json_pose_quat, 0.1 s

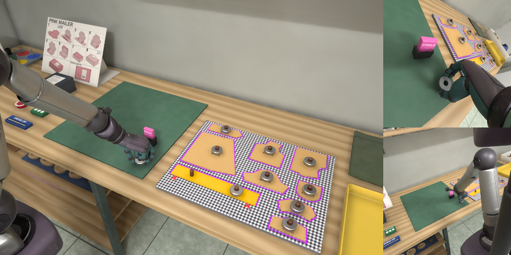R 487 -115 28, 0 -1 -100, 63 -78 0, 34, tips 15 21 124, 24 70 126, 6 70 125, -10 40 61, -21 40 54. Base. Camera -83 -621 746, 70 36 -61, 45 -89 -1
{"arm": {"position": [0.487, -0.115, 0.028], "rotation": [0.003, 0.942, 0.335, -0.003], "gripper": 0.034, "thumb": [0.015, 0.021, 0.124], "index": [0.024, 0.070, 0.126], "middle": [0.006, 0.070, 0.125], "ring": [-0.010, 0.040, 0.061], "little": [-0.021, 0.040, 0.054]}, "base": [0.000, 0.000, 0.000]}

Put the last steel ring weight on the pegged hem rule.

{"arm": {"position": [0.491, -0.141, 0.065], "rotation": [0.001, 0.945, 0.326, -0.003], "gripper": 0.019, "thumb": [0.016, 0.036, 0.122], "index": [0.023, 0.062, 0.123], "middle": [0.006, 0.062, 0.123], "ring": [-0.010, 0.040, 0.059]}}
